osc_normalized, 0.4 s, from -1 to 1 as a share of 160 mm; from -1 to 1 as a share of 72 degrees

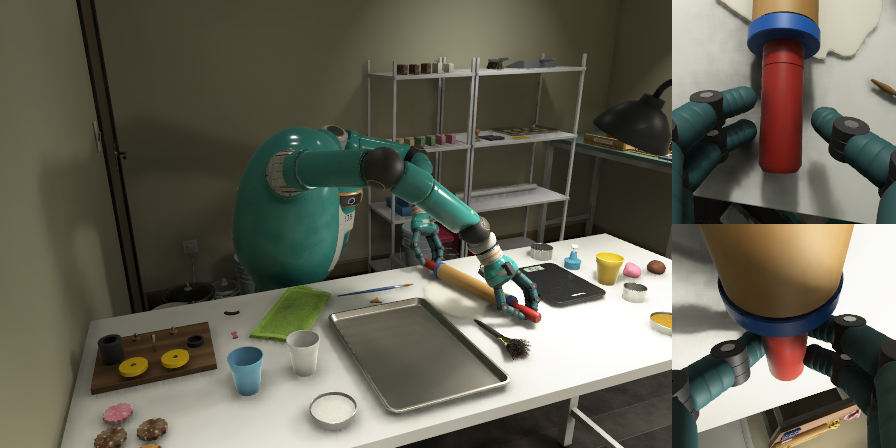R 642 -326 30, 56 -16 -82, 67 67 33, 20, tips 0 -18 145, 12 18 146, -12 18 146. L 398 -71 36, 20 -62 -76, -68 -65 35, 33, tips 0 26 145, 12 -25 147, -12 -25 147. Base. Camera 444 -1503 652, -21 92 -33, 98 21 -3

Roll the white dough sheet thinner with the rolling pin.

[0.000, 0.000, 0.000, 0.000, 0.000, 0.000, 0.92, 0.000, 0.000, 0.000, 0.000, 0.000, 0.000, 0.000, 0.000, 0.000, 0.000, 0.000, -0.019, 0.000, 0.000, 0.000, 0.88, 0.000, -0.063, 0.006, 0.000, 0.061, 0.001, 0.000, 0.039, 0.000, 0.000, 0.000, 0.000]
